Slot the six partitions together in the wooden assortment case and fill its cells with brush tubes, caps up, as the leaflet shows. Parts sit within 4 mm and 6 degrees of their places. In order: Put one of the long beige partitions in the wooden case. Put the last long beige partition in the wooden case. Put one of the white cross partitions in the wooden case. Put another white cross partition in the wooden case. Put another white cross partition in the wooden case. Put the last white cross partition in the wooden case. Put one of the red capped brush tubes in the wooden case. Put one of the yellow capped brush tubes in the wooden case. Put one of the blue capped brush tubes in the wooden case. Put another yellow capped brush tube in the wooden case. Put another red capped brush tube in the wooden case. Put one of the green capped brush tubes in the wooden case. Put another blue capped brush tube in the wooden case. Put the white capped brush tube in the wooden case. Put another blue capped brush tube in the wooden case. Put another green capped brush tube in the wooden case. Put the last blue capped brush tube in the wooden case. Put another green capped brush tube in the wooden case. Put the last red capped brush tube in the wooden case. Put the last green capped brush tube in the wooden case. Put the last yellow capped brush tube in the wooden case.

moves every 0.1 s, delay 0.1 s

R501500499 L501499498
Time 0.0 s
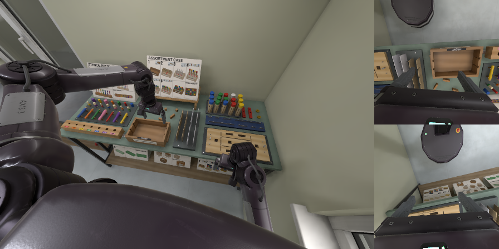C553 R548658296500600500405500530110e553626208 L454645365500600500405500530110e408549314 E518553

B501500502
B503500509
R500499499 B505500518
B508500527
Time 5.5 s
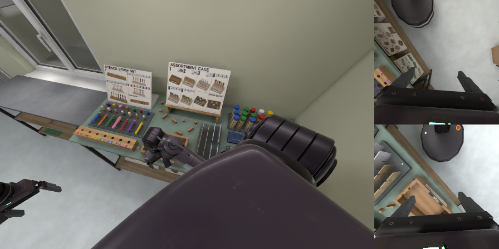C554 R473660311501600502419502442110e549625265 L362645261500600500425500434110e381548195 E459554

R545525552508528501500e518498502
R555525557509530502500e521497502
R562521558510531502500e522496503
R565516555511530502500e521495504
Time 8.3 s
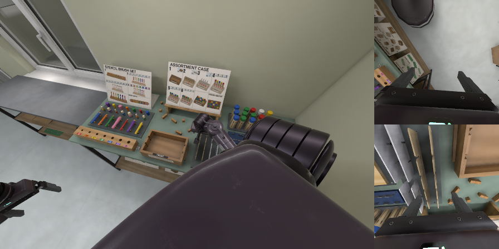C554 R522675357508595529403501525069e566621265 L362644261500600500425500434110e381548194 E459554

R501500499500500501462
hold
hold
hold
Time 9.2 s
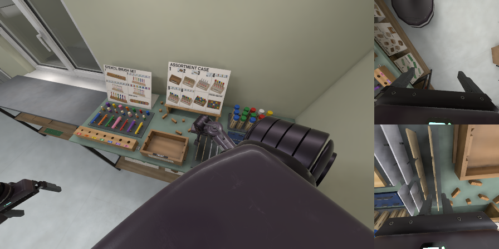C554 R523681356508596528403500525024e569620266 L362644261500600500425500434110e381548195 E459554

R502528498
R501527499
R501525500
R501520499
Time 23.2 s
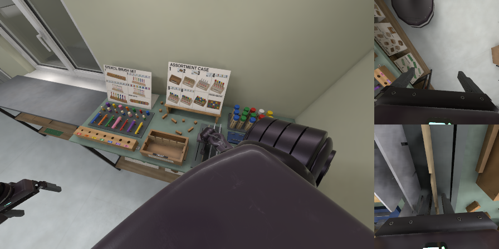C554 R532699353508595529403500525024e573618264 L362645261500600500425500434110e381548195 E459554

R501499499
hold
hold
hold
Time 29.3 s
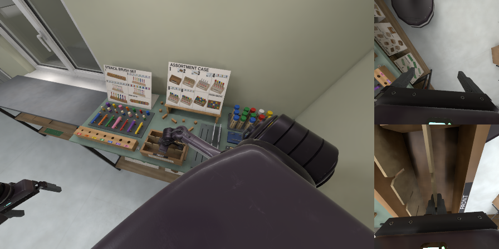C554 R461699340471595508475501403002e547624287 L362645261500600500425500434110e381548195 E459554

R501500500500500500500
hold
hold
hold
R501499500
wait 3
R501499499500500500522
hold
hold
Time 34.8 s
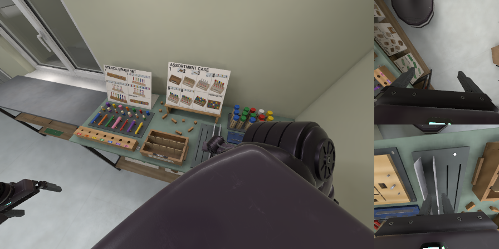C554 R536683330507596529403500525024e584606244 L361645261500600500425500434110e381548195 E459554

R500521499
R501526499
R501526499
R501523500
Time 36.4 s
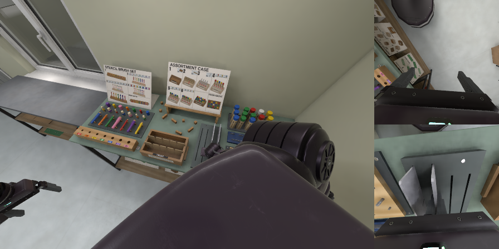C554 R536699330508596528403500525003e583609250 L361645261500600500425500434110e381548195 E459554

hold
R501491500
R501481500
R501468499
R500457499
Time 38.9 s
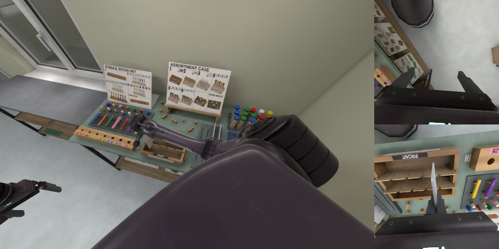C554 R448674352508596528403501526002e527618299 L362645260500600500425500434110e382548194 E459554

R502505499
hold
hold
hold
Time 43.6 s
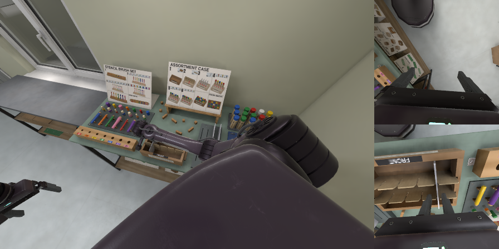C554 R448682352507596528403500525024e527619299 L362645260500600500425500434110e381548194 E459554

R538491523
R546496526
R549499525
R551500522
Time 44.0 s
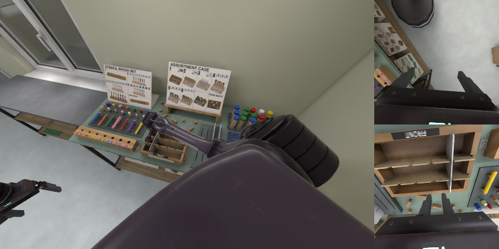C554 R466677363508596528403500525024e540621297 L362645260500600500425500434110e381548194 E459554

R551500520500500500500
R552500517
R552500514
R553500511
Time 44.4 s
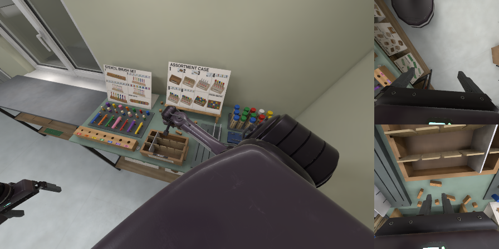C554 R485677370507596528403500525024e547622292 L362645260500600500425500434110e381548194 E459554

R554499509
R555499506
R554500502e514500483
R554500499
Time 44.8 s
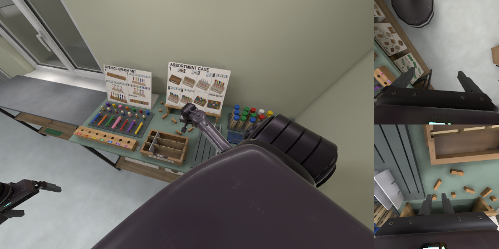C554 R512677375507596528403500525024e556623281 L362645260500600500425500434110e381548194 E459554

R555500496
R554500493
R552501492
R543506492
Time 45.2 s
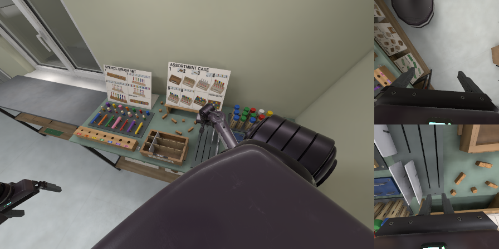C554 R533677374507596528403500525024e558624273 L362645260500600500425500434110e381548194 E459554

R532510494
R519511496
R508508498
R503504499
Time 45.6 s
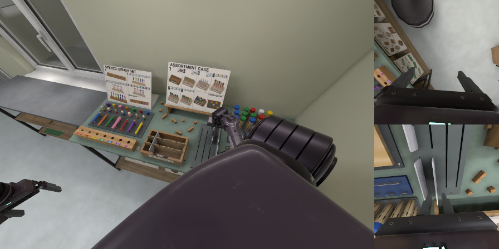C554 R547682371507596528403500525024e559623268 L361645261500600500425500434110e381548195 E459554

hold
hold
hold
hold
R500500499
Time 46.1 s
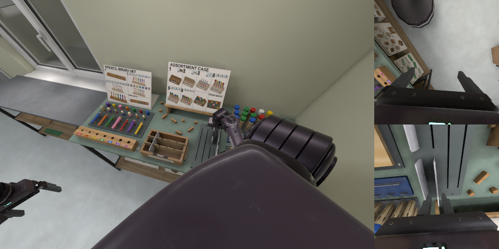C554 R548682371508596528403500525024e560623268 L362645261500600500425500434110e381548194 E459554

R499500499
hold
hold
hold
R500506500
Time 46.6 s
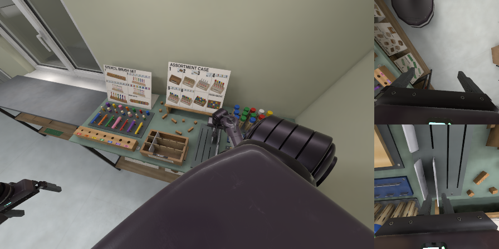C554 R547682371508596528403500525024e560623268 L362645261500600500425500434110e381548194 E459554

R499514500501499500500
R500521500
R500525499
R501526499
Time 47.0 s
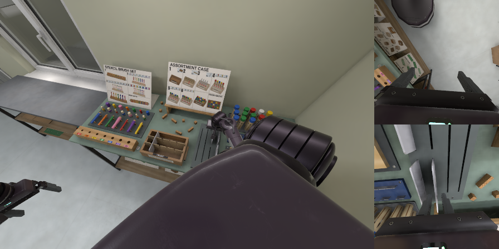C554 R547691371507595529403500524024e564622270 L362645261500600500425500434110e381548194 E459554

R501524499
R501516499
R500508499
R500503499
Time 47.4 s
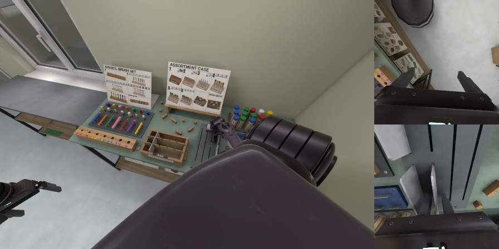C554 R547699371508595529403500524024e565622271 L362645260500600500425500434110e381548194 E459554

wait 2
R501499499500500500476
hold
R500500500
hold
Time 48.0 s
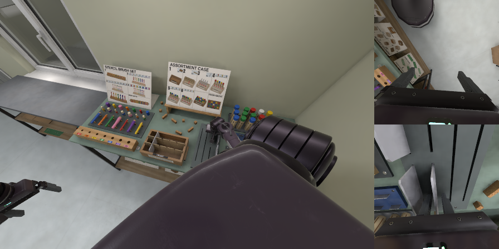C554 R547699371508595529403500524023e565622272 L362645260500600500425500434110e381548194 E459554

hold
hold
R500499499
hold
hold
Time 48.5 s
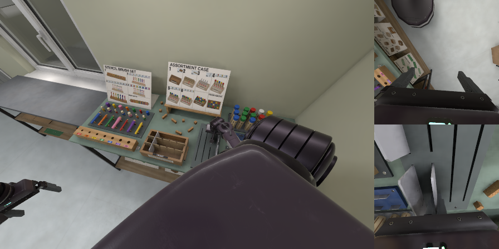C554 R547699371508595529403500525002e565622272 L361645261500600500425500434110e381548194 E459554

R500491499
R500481499
R500469500
R499459500
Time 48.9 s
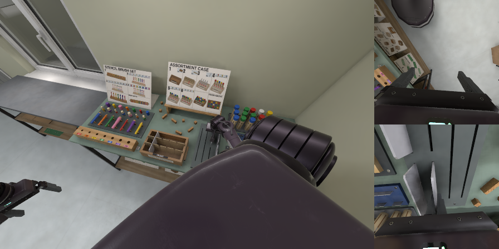C554 R547694371508595529403500525002e564622270 L361645260500600500425500434110e381548194 E459554

R496455498
R489457496
R475467493
R462479490
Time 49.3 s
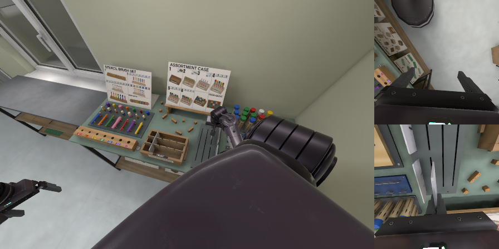C554 R540674370507595529403500524002e557624267 L362645261500600500425500434110e381548195 E459554

R454490488
R451497488
R450500487
R450500487
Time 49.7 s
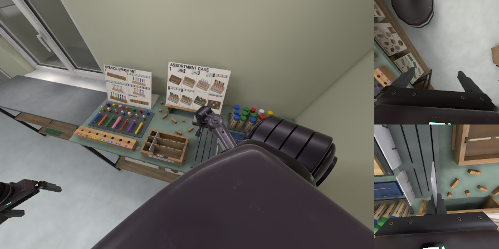C554 R522671365508595529403501525002e560623269 L362645261500600500425500434110e381548195 E459554

R450500487500500501500
R450499487
R449499487
R449499487
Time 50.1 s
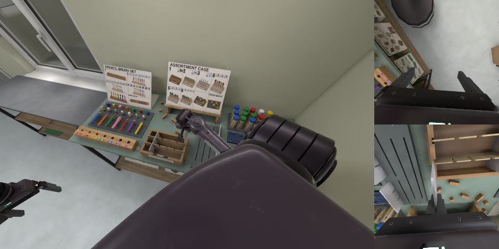C554 R496671358508595529403500525002e559623281 L362645260500600500425500434110e381548194 E459554

R450499487
R450499487
R451501487
R452503487
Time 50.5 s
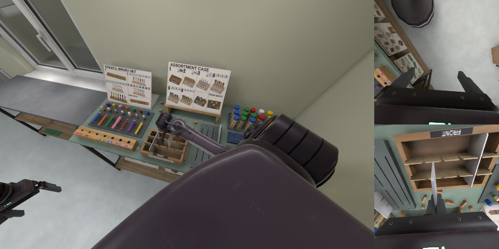C554 R476671353508595529403500525002e552623290 L362645260500600500425500434110e381548194 E459554

R460506489
R470508492500500501500
R483508495
R495506497
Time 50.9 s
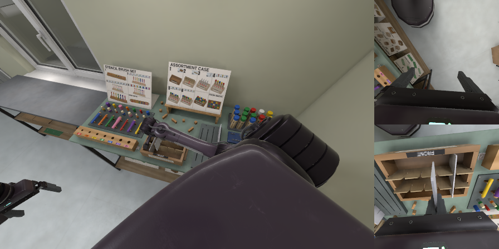C554 R459675349508595529403500525002e539621296 L362645260500600500425500434110e382548194 E459554

R501504499
hold
hold
hold
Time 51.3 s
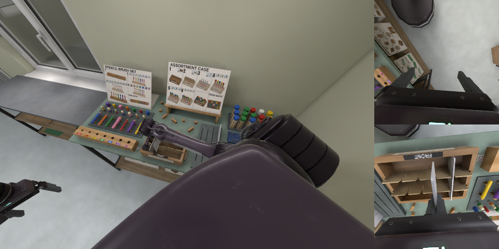C554 R459676349507595529403500525002e538621296 L362645260500600500425500434110e381548194 E459554

hold
hold
hold
hold
R503505500
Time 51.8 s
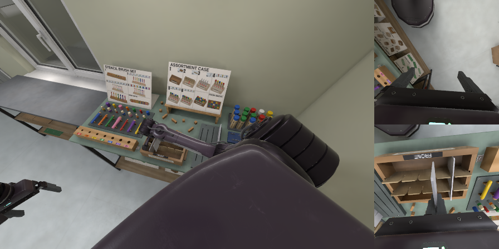C554 R459676349507595529403500525002e539621296 L362645260500600500425500434110e381548194 E459554

R503510500
R502513500
R502513500
R501513500
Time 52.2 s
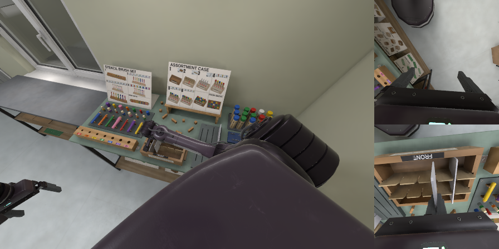C554 R459682349507595529403500525002e539621296 L362645260500600500425500434110e381548194 E459554

R501513500
R501513500e495498505
R501513499
R502515500
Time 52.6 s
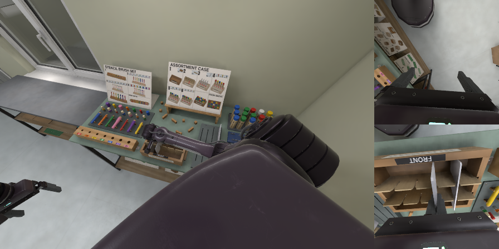C554 R459688349507595529403500525002e538621297 L362645260500600500425500434110e381548194 E459554

R502517500
R501517500
R501517499
R501514499
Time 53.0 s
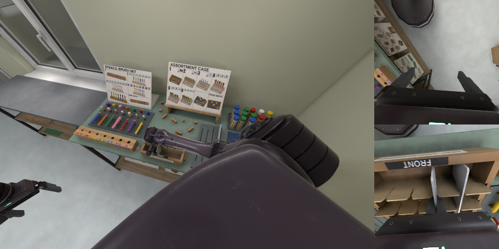C554 R459695349507595529403500525002e537621297 L362645260500600500425500434110e381548194 E459554

R501510500
hold
R502501500
hold
hold
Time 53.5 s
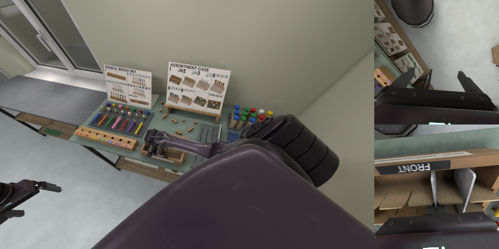C554 R459699349507595529403499525002e535621298 L362645260500600500425500434110e381548194 E459554

R501499500
hold
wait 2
R502500500500500500522
hold
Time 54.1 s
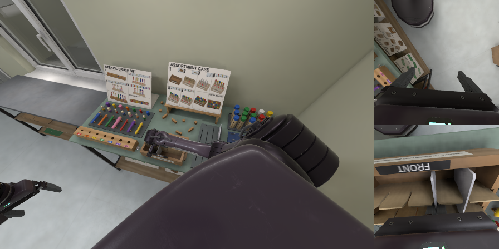C554 R459699349507595529403500525002e535621298 L362645260500600500425500434110e381548194 E459554

hold
hold
R501499500
hold
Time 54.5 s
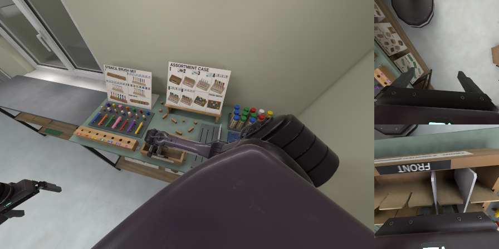C554 R459699349507595529403500525024e535621298 L362645260500600500425500434110e381548194 E459554

hold
hold
R502492499
R502483499
R502471500
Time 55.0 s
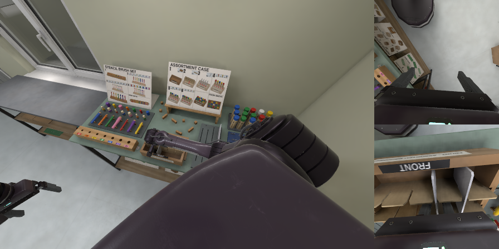C554 R459696349507595529403500525024e536621297 L362645260500600500425500434110e381548194 E459554

R502463500
R505465499
R511472498
R525481494
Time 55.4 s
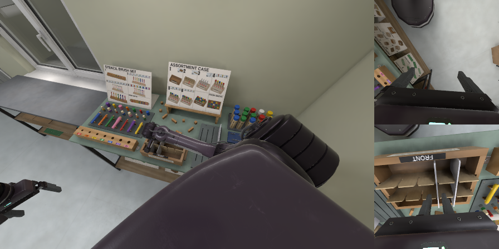C554 R460682349507595529403499525024e539621296 L362645260500600500425500434110e381548194 E459554

R539487491
R548493488
R552498487
R553500487499501500500
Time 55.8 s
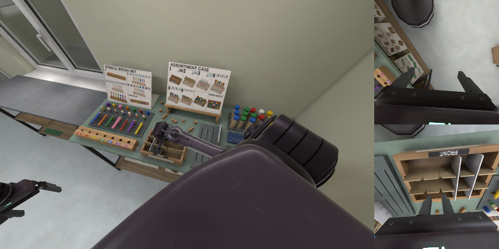C554 R478677344507595529403499525024e553622290 L362645260500600500425500434110e381548194 E459554

R553500487
R552500487500500499500
R552500487
R552500487
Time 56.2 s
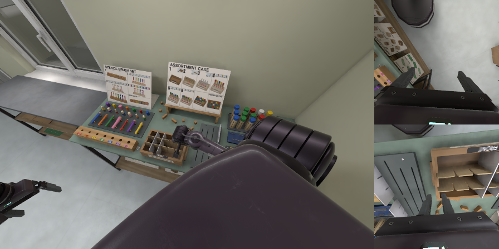C554 R503677338507596529403500525024e575617273 L362645260500600500425500434110e381548194 E459554

R552500486
R552501486
R552501487e517480461
R551501487e511480462
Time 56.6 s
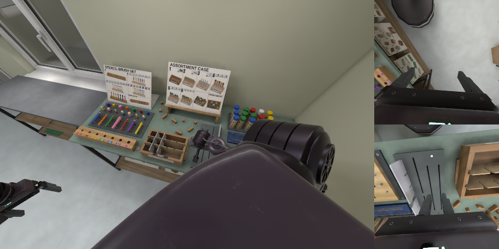C554 R526677333507596529403500525024e586608255 L361645261500600500425500434110e381548195 E459554

R549503488500501499500e505481463
R542507489e503484472
R532510492e505488485
R519510496500500500500e505493496
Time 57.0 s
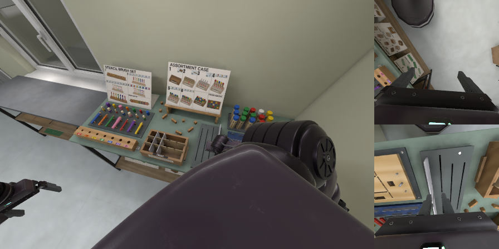C554 R544680328508596528403501526024e588601242 L361645261500600500425500434110e381548195 E459554

R509507498e504497502
R503504499e502499503
Re500501502
hold
